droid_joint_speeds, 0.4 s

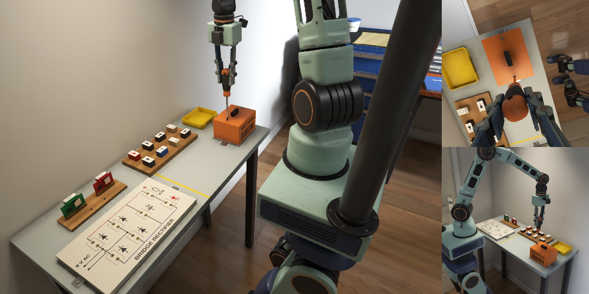R joints 41 20 11 103 -5 58 64, 423 -249 267, -1 0 -100, -100 4 1, 33. Torso joints 423. Base. Camera -75 551 655, 45 -67 -59, -85 -53 -4

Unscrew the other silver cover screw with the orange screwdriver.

[0.28, 0.01, 0.36, 0.03, -0.17, -0.02, -1.80, 0.83, 0.000, 0.000, 0.000, 0.000]
